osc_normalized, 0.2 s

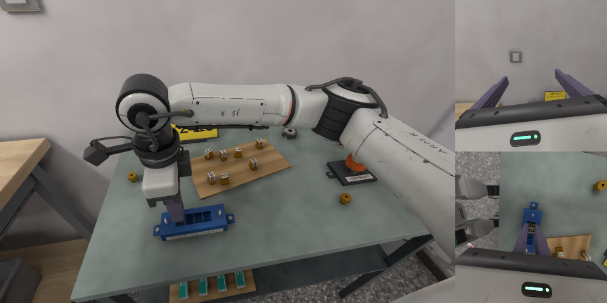R 410 -7 70, 1 0 -100, 99 -16 1, 17. L 480 262 462, 94 -32 -7, -30 -93 22, 128. Base. Head -20 41. Camera 149 -29 453, 70 -26 -66, -34 -94 0

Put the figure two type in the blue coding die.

[-0.003, 0.001, -0.031, -0.001, 0.003, -0.016, 1.00, 0.000, 0.000, 0.000, 0.000, 0.000, 0.000, -1.00, 0.000, 0.000, 0.000, 0.000, 0.000]
